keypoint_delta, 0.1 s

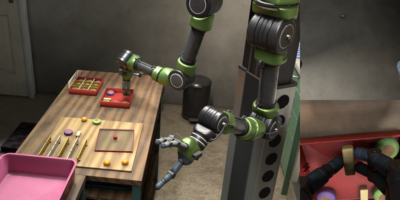R -96 965 2016, 0 100 0, -10 0 -99, 12, tips 0 -16 146, 12 13 147, -12 13 147. L 54 689 960, -74 0 -67, 0 100 0, 126, tips 0 75 145, 12 -74 147, -12 -74 147. Base. Camera 1023, 1 45 89, 100 -3 0

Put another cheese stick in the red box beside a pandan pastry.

R500520499499500489501500513t500503499i500497499m500497499 L500500500i500500500m500500500 B500500500
